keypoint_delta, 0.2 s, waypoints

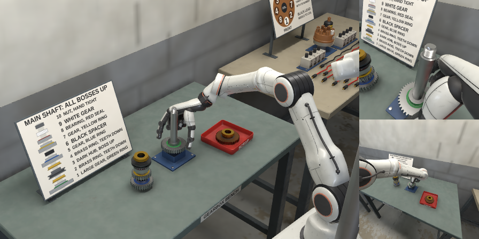R -8 1111 1583, -22 90 -37, -88 -2 48, 78, tips 23 -1 177, 21 134 178, 9 62 95, -14 60 83, -31 57 75. Base. Camera 1202, 1 54 84, 100 -1 0

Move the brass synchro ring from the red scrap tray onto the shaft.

R501473499502501499495500504t499497500i500503500m500500509r500498507l500499504 B500500500
